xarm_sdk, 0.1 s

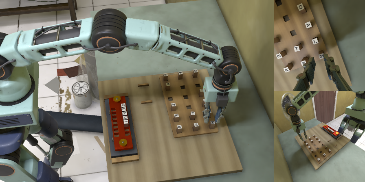R 684 -130 94, -1 0 -100, 99 -12 -1, 26. Base. Camera 324 -823 1162, 9 62 -78, 99 -15 0
arm.set_servo_cartesian([684.2, -130.0, 94.4, -179.4, 0.2, 83.0])
arm.set_gripper_position(160)
base.move(0.0, 0.0, 0.0)

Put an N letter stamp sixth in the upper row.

arm.set_servo_cartesian([691.0, -132.0, 91.4, -180.1, 0.0, 82.9])
base.move(-0.1, 0.0, 0.0)
